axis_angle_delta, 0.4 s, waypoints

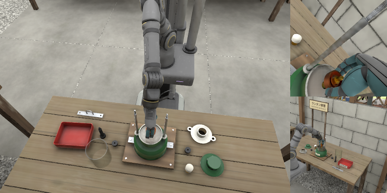R 550 0 157, 1 -2 -100, 100 0 1, 37, tips 13 13 105, 17 62 105, 3 62 105. Base. Camera 907 44 868, -59 -11 -80, -15 99 -2

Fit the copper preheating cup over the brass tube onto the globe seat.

position: 0.0 0.1 -2.8; gripper: 2.1; thumb: 0.0 0.8 -0.1; index: 0.0 -0.4 -0.1; middle: 0.1 -0.3 -0.1
base: 0.0 0.0 0.0
